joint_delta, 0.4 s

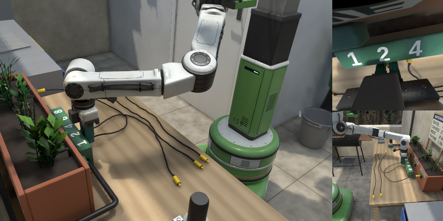R joints -48 70 88 79 -70 -88 -30, 861 45 45, 0 0 -100, 0 -100 0, 13. Torso joints 437. Base. Camera 1109 761 613, -52 -67 -53, -80 59 5

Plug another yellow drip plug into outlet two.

R501499498495497500504514 B499500500
